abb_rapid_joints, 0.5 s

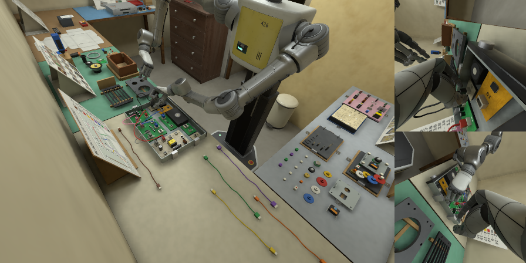R joints 61 98 -114 113 25 21 -12, 500 -446 145, 58 1 -82, -1 100 1, 10, tips 15 32 134, 17 69 135, 7 47 80, -11 44 71. L joints 56 -3 -98 72 -11 -42 33, 518 -313 37, 71 -7 -70, 4 100 -6, 11, tips 15 -29 134, 17 -66 134, 7 -48 73, -11 -46 64. Torso joints 819. Base. Camera 896 491 760, -47 -48 -74, -77 63 7
T_ROB_R: MoveAbsJ [61.3,97.7,-114.3,112.7,24.6,20.9,-12.1], vmax, fine, tool0;
T_ROB_R: g_MoveTo 9.6;
T_ROB_R: Set_thumb [15.5,32.1,134.4];
T_ROB_R: Set_index [16.6,69.0,135.1];
T_ROB_R: Set_middle [7.1,46.7,80.1];
T_ROB_R: Set_ring [-10.5,43.5,71.4];
T_ROB_L: MoveAbsJ [56.4,-3.4,-98.4,72.3,-10.5,-42.4,32.9], vmax, fine, tool0;
T_ROB_L: g_MoveTo 11.2;
T_ROB_L: Set_thumb [15.1,-29.4,134.1];
T_ROB_L: Set_index [17.0,-66.1,134.2];
T_ROB_L: Set_middle [7.2,-47.5,72.7];
T_ROB_L: Set_ring [-10.8,-45.8,64.2];
Set_torso [819.1];
Set_base [0.0,0.0,0.0];

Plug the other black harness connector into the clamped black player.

T_ROB_R: MoveAbsJ [61.3,97.7,-114.3,112.7,24.7,20.9,-12.2], vmax, fine, tool0;
T_ROB_R: g_MoveTo 17.3;
T_ROB_R: Set_thumb [14.5,27.1,134.4];
T_ROB_R: Set_index [15.6,75.0,135.1];
T_ROB_R: Set_middle [7.1,47.0,79.9];
T_ROB_R: Set_ring [-10.5,43.5,71.2];
T_ROB_L: MoveAbsJ [57.9,-2.1,-97.8,79.6,-7.7,-48.0,31.1], vmax, fine, tool0;
T_ROB_L: g_MoveTo 10.8;
T_ROB_L: Set_thumb [15.2,-31.7,134.1];
T_ROB_L: Set_index [15.8,-72.0,135.5];
T_ROB_L: Set_middle [7.2,-45.4,77.5];
T_ROB_L: Set_ring [-10.8,-44.0,70.6];
